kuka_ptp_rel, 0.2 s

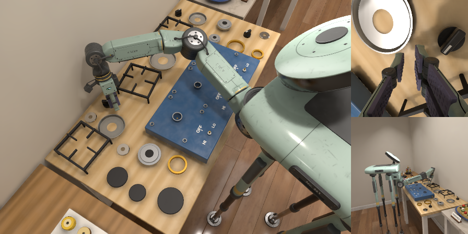R joints 7 107 -93 74 -57 95 -8, 680 327 51, -27 6 -96, 93 -23 -27, 17. Torso joints 603. Base. Camera 59 518 983, 38 -32 -87, -65 -76 0

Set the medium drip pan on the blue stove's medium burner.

PTP_REL {A1 -1.27, A2 -0.41, A3 -0.47, A4 -1.46, A5 -0.23, A6 -0.06, A7 0.28}
